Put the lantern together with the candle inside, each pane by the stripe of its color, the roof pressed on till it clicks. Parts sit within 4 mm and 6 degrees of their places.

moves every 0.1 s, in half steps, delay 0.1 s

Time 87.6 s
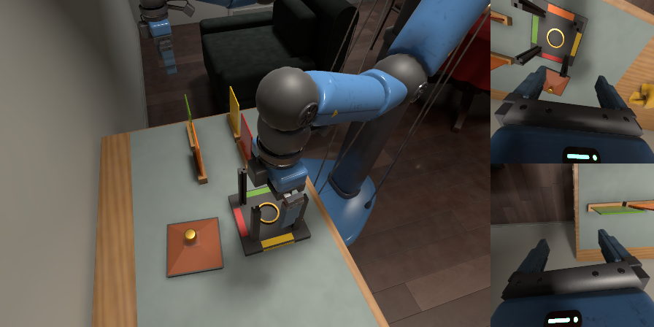C551 R443610433500600500540500409094e514569465 L513610317500600500540500409094e573576363

hold
B500503498
B499512494
B498523488
B498534483
B498542479
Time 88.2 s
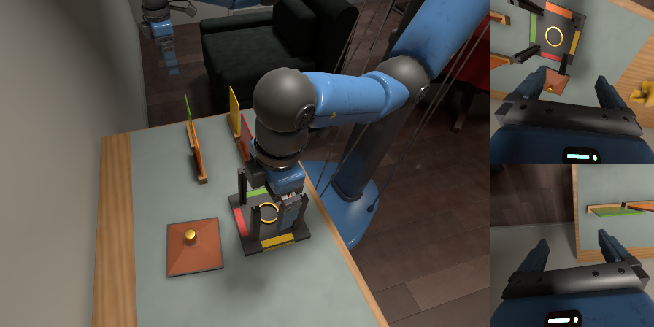C551 R445611433500600500538499407094e517569463 L512610315500600499538499408094e574576359

B497548476
R502498494 L502502494 B497550475
B498549475
B498546476
B498540479
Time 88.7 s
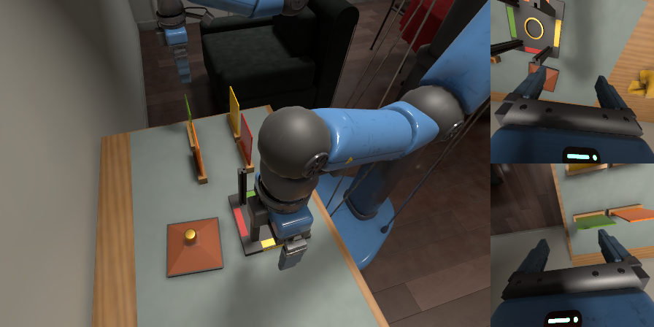C551 R457610421500600500529500404094e530569447 L512610298500600500529500404094e577576339

B498531483
B499521489
B499510495
hold
hold
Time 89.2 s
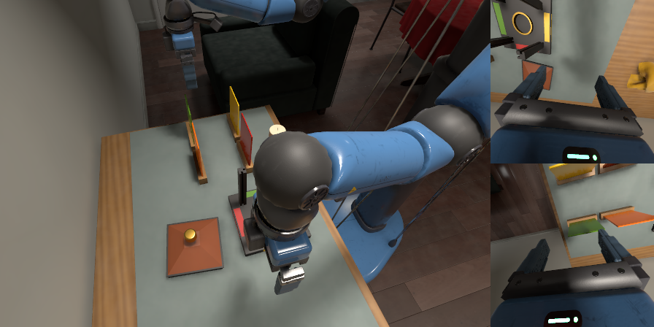C551 R462610417500600501525501403094e537569438 L511611290500600500525500403094e578576327

hold
hold
hold
hold
hold
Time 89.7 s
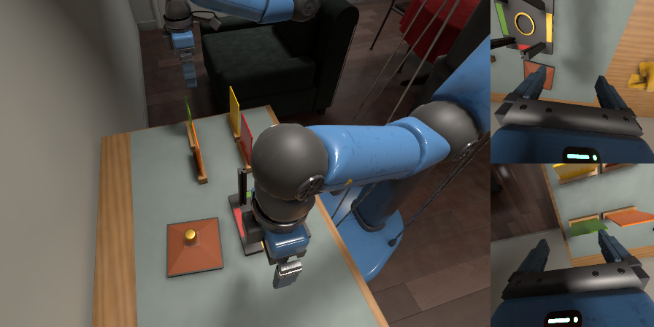C551 R461610418500600500525500403094e536569438 L511610292500600500525500403094e578576328

hold
hold
L493500517500498500484
L485504531500496500500
L477508557499494502500
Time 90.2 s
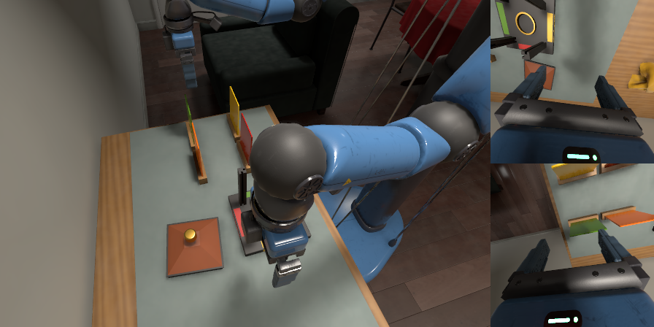C551 R461610418500600500525500403094e537569438 L510610294500600500526500403094e578576328

L471510578498492503500
L473510593499490504500
L476508599500488507500
L483510603500490510500
L488510602501490508500
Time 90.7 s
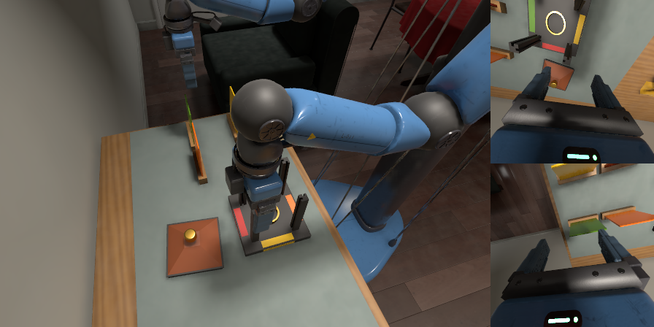C551 R461610418500600500525500403094e537569438 L503613317496600498535500406078e578578337

L496510603503490507500
L501508602503490507500
L508510602504490505500
L513510603503490502500
L518510602506490499500
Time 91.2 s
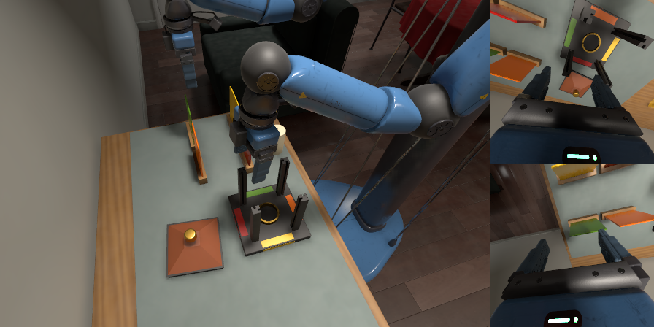C551 R461610418500600500525500403094e537569438 L503616345490600499543504410078e584582347

L524510601504490498500
L532514599503488495500
L538514596503488492500
L541516593501490491500
L547522590500490493500
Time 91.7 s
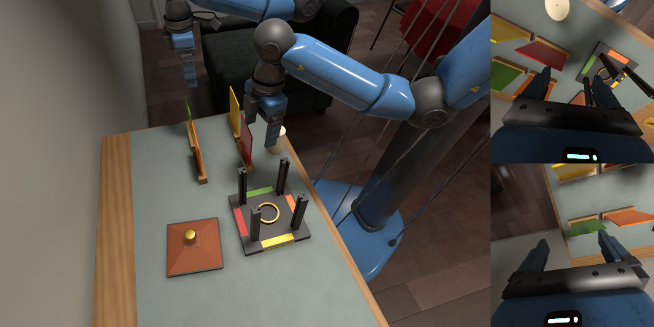C551 R461610418500600500525500403094e537569438 L510620373494600501553504415078e588583354

L548528584500490493500
L550536578500490493500
L544542563501492496500
L533546543501492498500
L518538523501494498500
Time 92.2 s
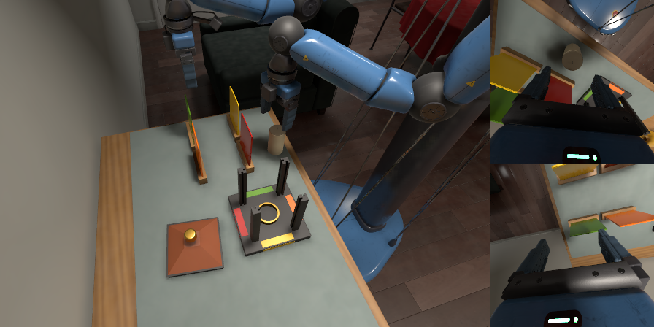C551 R461610418500600500525500403094e537569438 L522629393500600500561500420078e593584359

L507526507
L500512503
L502504501500500500500
hold
hold
hold
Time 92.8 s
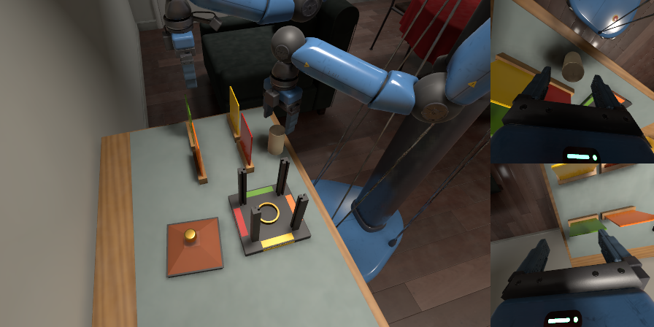C551 R461610418500600500525500403094e537569438 L524634395500600500562500422078e595584360

hold
hold
L500498497
hold
L500500500
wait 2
L500512500
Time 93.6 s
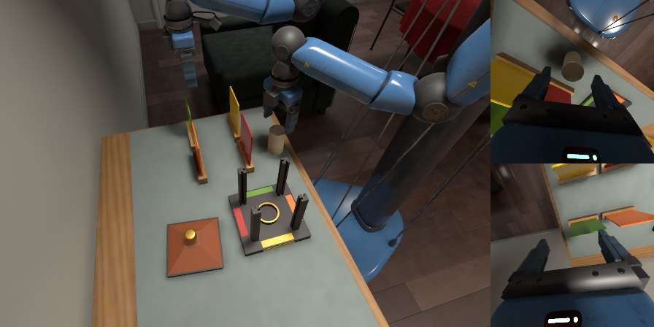C551 R461610418500600500525500403094e537569438 L524634395500600500562500422078e595584359

L501528498
L501538498
L501540498
L500532500
L500522500
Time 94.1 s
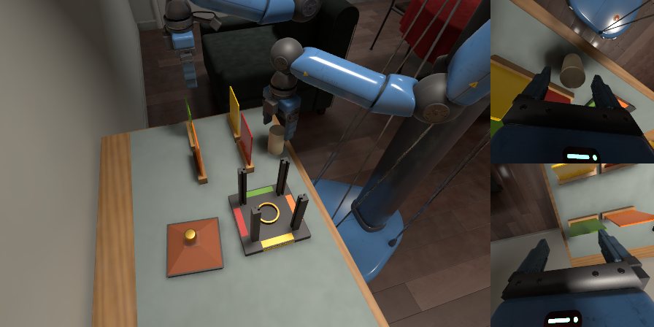C551 R461610418500600500525500403094e537569438 L524642395500600500562500422078e595585359

L500510500
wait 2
L500500500500500500460
L500500500500500500460
L500500500500500500460
hold
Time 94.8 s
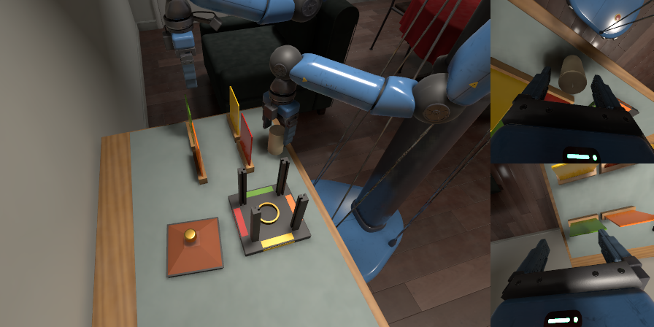C551 R461610418500600500525500403094e537569438 L524645395500600500562500422078e595585359

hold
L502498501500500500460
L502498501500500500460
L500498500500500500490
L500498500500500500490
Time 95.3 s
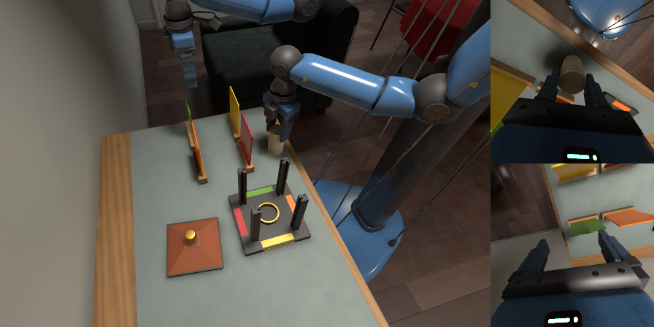C551 R461610418500600500525500403094e537569438 L524645395500600500562500422047e595585359

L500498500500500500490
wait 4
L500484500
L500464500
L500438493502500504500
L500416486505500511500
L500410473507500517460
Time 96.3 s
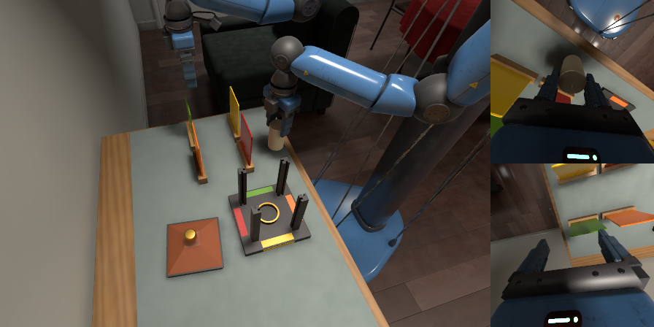C551 R461610418500600500525500403094e537569438 L524637394499600501562501422048e596585359

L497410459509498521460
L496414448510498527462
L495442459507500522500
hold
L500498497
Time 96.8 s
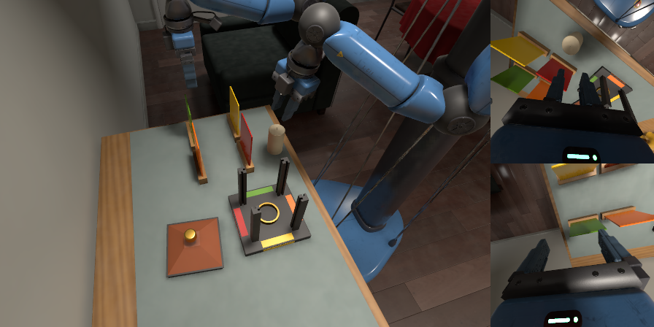C551 R461610418500600500525500403094e537569438 L523615384479597508560520423023e605587353

hold
hold
L500512507498500496540
L502526514497500490540
L503548527494500484540
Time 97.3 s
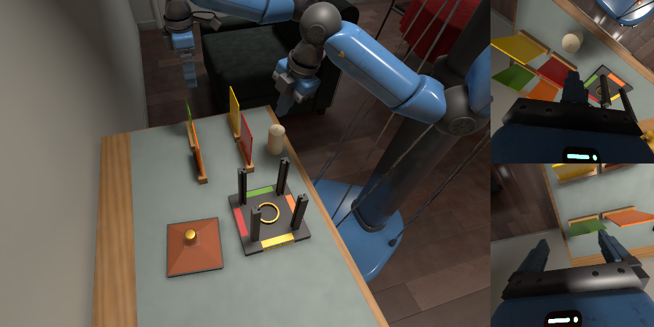C551 R461610418500600500525500403094e537569438 L523616385480598507561518423000e604587353

L503566537492500480540
L502566538492500480540
L501554533493500483540
L501538523496500488536
L504522512497500493500
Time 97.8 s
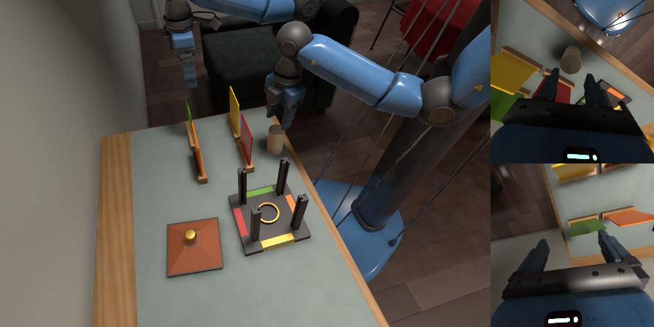C551 R461610418500600500525500403094e537569438 L523631393497600501562503422056e596585358

L504510505
hold
hold
hold
hold
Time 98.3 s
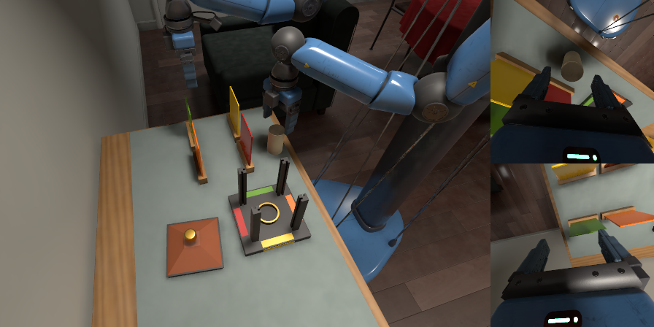C551 R461610418500600500525500403094e537569438 L524635395500600500562500422078e595584360

hold
hold
L499500502
hold
hold
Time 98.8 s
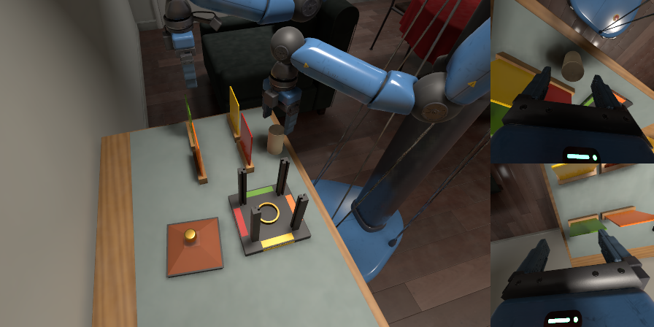C551 R461610418500600500525500403094e537569438 L523635395500600500562500422078e595584360

hold
L501512498
L501526498
L501536498
L500538500
L502532501
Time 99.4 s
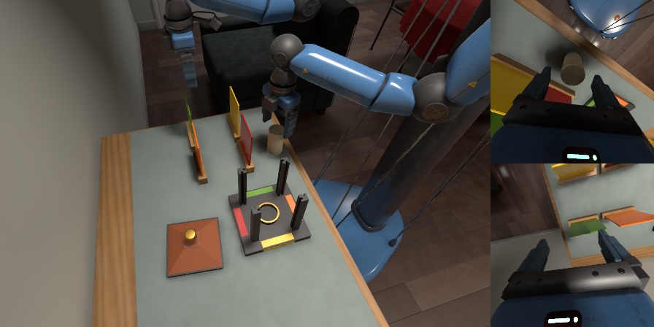C551 R461610418500600500525500403094e537569438 L523640395500600500562500422078e595584359

L502522501
L501510498
hold
L500500500
L500500500501500498460
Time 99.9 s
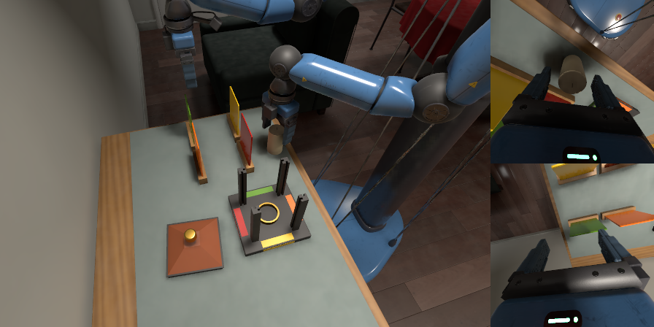C551 R461610418500600500525500403094e537569438 L523645395500600500562500422078e595585359

L500500500501500498460
L500498500500500500460
hold
L502500501500500500460
L502500501500500500460
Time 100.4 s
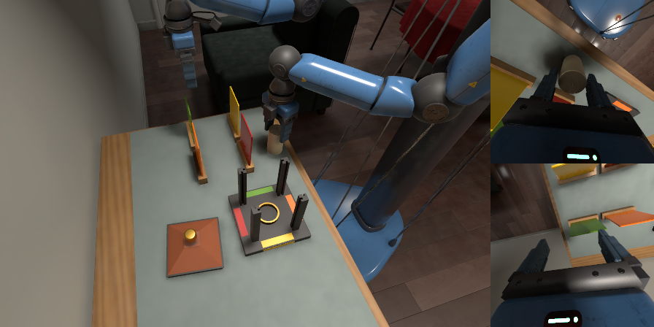C551 R461610418500600500525500403094e537569438 L523645395500600500562500422048e595584359

L502500501500500500490
L500500500500500500490
L500500500500500500490
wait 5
L500486500
L500466500
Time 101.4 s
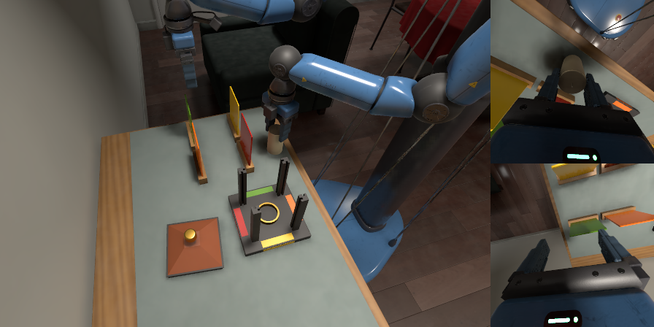C551 R461610418500600500525500403094e537569438 L523645395500600500562500422047e595584359

L501438496502500504500
L498414489506500509500
L497404476507500517500
L497406463508500523500
L494414449509500529500
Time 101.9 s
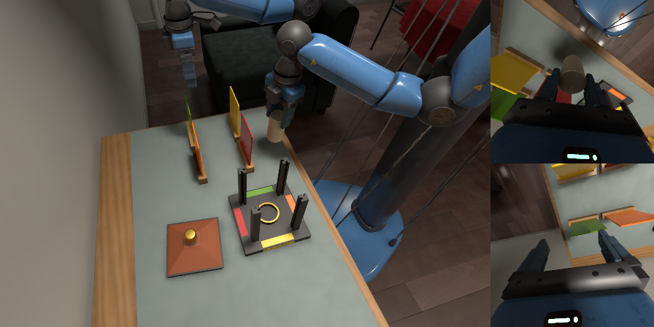C551 R461610418500600500525500403094e537569438 L523627392492600504562508422047e598585357

L491420440510498531500
L491428430507498532500
L490434421502498528500
L488446413497498522500
L487458407492498514500
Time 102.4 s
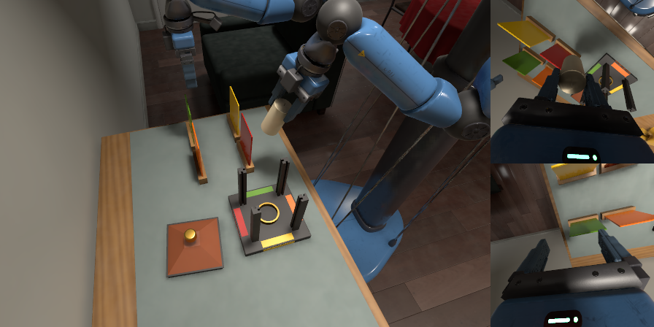C551 R461610418500600500525500403094e537569438 L521606375465593510557530424047e610588350

L486476402488498504500
L484492398486498492500
L482516404487498481500
L483540414490498473500
L486564431493498468500
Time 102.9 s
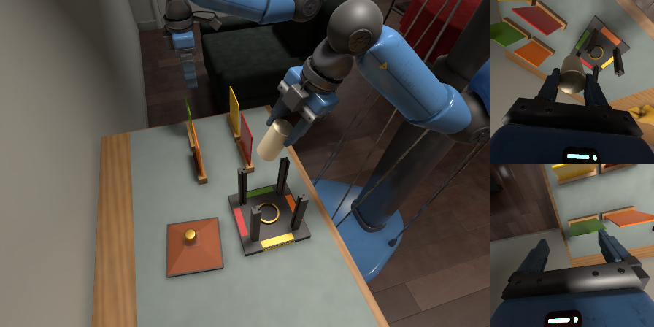C551 R461610418500600500525500403094e537569438 L518601349466594501558522422047e606587348

L487582449497498466500
L492592467500500468500
L496594482503500472500
L499584492501500481500
L501570496501500488500
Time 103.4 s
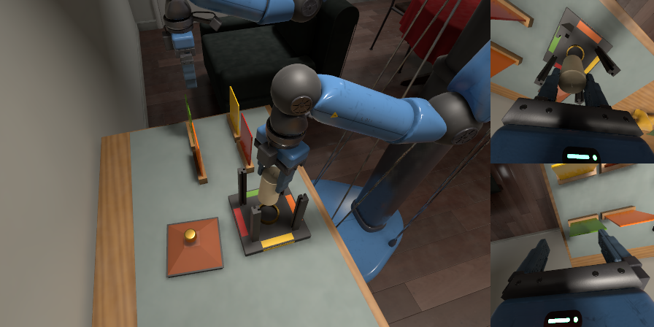C551 R461610418500600500525500403094e537569438 L515624336495600500563503422047e595585345

L501548498
L500528500
L502512501
hold
hold
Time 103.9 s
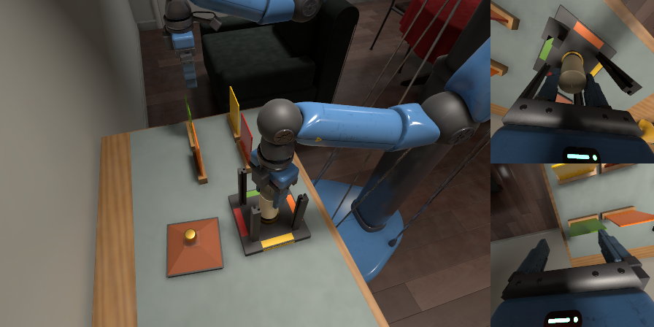C551 R461610418500600500525500403094e537569438 L515636335500600500563500422047e594585345

hold
hold
L500502500
L500506500
L500508500
L500508500
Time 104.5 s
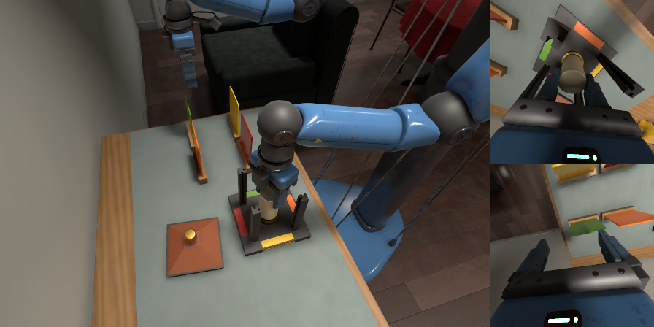C551 R461610418500600500525500403094e537569438 L514637335500600500563500422047e594585345

L500508500
L500508500
L502508501
L502508501
L500508500
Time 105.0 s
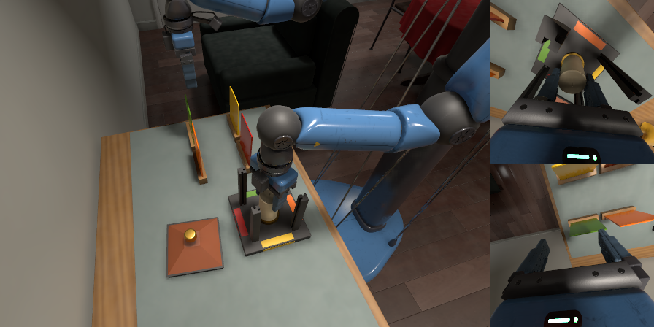C551 R461610418500600500525500403094e537569438 L514640335500600500563500422047e594585345

L500508500500500500517
hold
hold
hold
hold
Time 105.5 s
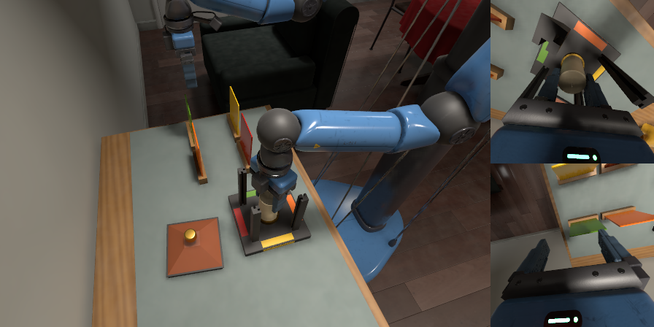C551 R461610418500600500525500403094e537569438 L514641335500600500563500422054e594585345

hold
hold
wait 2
R505500496500494500460 L500484500
R511502491499488502460 L500468500500500500492
R519504484499478502460 L500458500
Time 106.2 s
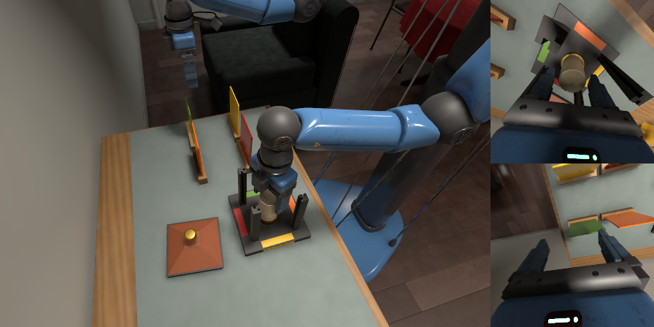C551 R462610417500600500528500404092e537569438 L514639335500600500563500422064e594585345

R526504477499470504460 L501452498500502500500
R531506473499466504460 L503450490498512503500
R531506473498464503472 L505452479497520505500
R533506472498464503500 L510456458495526507500
R533506472498464503500 L516462440494530508500
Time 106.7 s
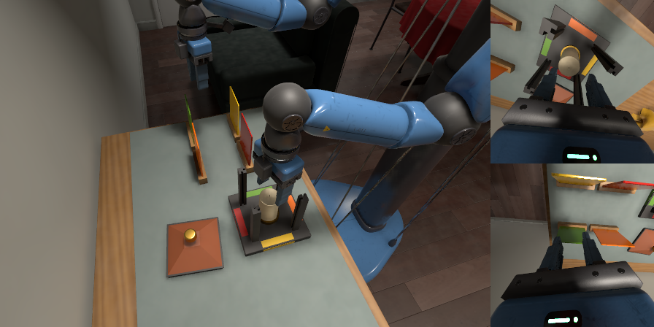C551 R469612411497600498555500417031e543573437 L515626332497600499554501416056e594585345

R531506473498464503500 L521476429495534511500
R531508473498464503500 L523486426495534511500
R531508473496464502500 L528492427495532511500
R533508472497464500500 L531498429496534512500
R531506473497464500500 L534504431496534512500
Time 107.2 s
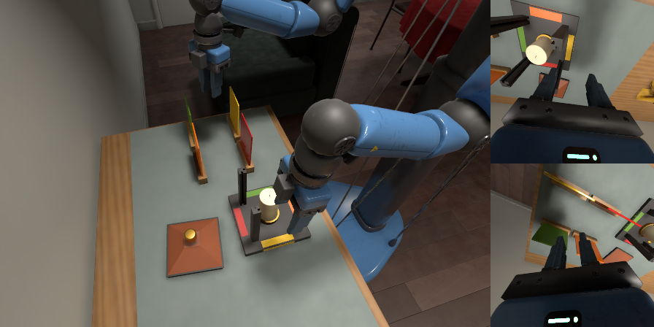C551 R478614403495600494580500440028e551577437 L522621312486599497525501403056e600586342

R531508473496464502500 L536506432496534512500
R531508473496464502500 L542508434499534512500
R533508472496464502500 L542510437499534512500
R533508472496464502500 L546512442499532512500
R531510473497464500500 L550514447499532512500
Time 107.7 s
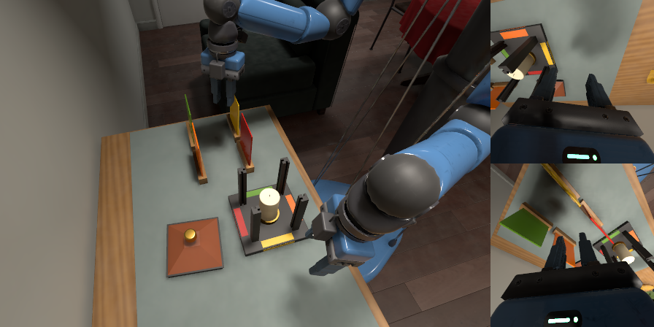C551 R487616396496599489596500471028e557580436 L533623295474597502493501400056e608587341

R531510473496464499500 L549512456500530510500
R531510473496466499500 L543512467501524508500
R530514475496466499500 L531508480501516506500
R530516475496464499500 L520506490500510503500
R528516478496466499500 L510502497
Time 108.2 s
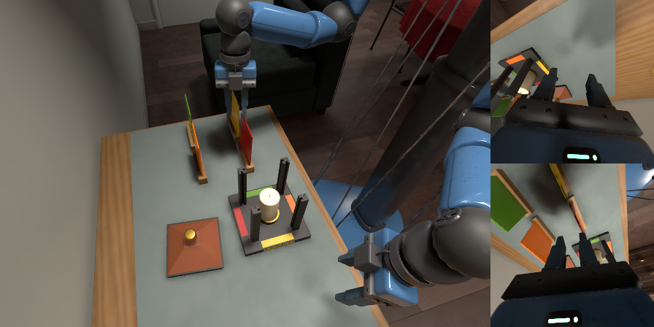C551 R496620388501599485600500505028e561582436 L544626285467594510471500404056e611587341

R524518480497470500500 L503500500
R516518487497476500500
R509518494497484500500
R504526498498492499500
R503538500
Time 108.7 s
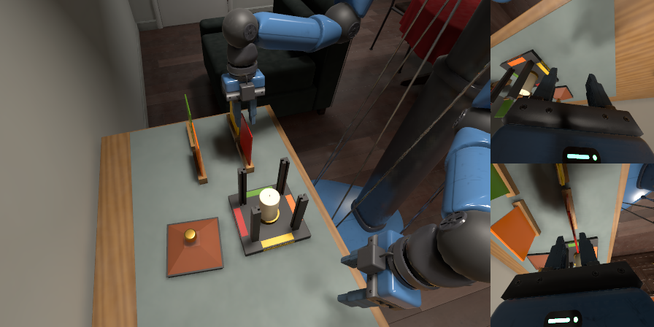C551 R500625385504599483596500527028e564583436 L545626285467594510470500404056e612587341

R500550500
R499554502
R499542502
R500526500
R500512500
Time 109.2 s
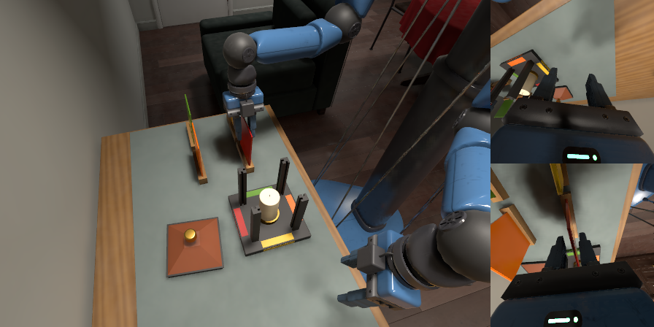C551 R500637385505598483596500528028e565583437 L545626285467594510470500404056e612587341

hold
R500500500
hold
R500500500500500500472
hold
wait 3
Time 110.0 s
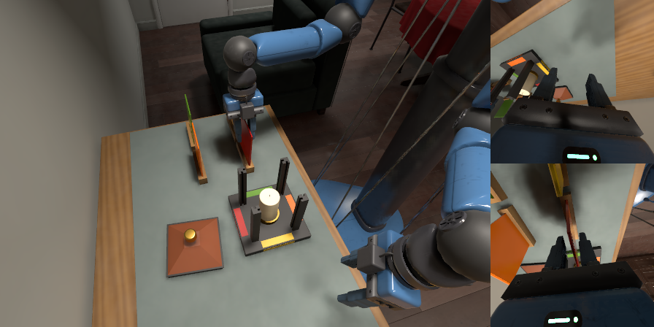C551 R500638385505598483596500528025e565583437 L545626285467594510470500404056e612587341

hold
R500496500
R500482500
R500464500
R496444495
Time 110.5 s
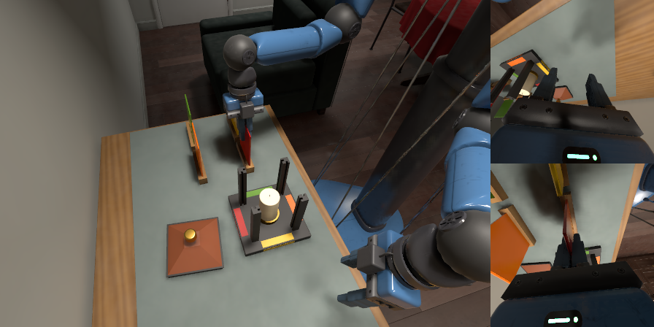C551 R500637385505598483596500528008e565583437 L545626285467594510470500404056e612587341

R488428486
R473420469
R460422449
R453426435
R456432427
